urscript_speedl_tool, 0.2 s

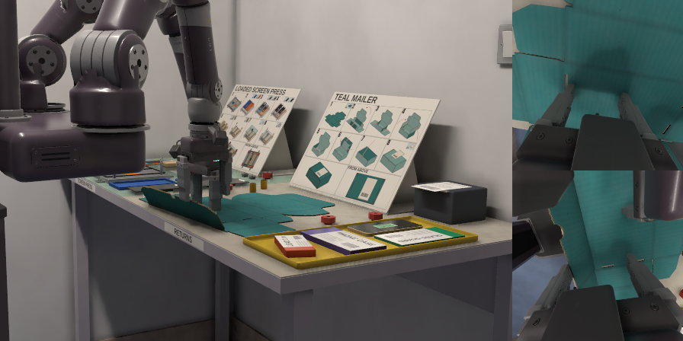R -107 285 1526, 1 100 4, 81 -3 59, 92. L -116 337 1663, 1 100 0, 58 0 -82, 75. Base. Camera 352, 0 15 99, 100 -1 0

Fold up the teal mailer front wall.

speedl(in_tool([0.001, 0.080, 0.012, 0.00, 0.00, 0.00]), a=5) # right
rq_move(8) # right
speedl(in_tool([0.000, 0.000, 0.000, 0.00, 0.00, 0.00]), a=5) # left
rq_move(52) # left
set_base([0.000, 0.000, 0.00])
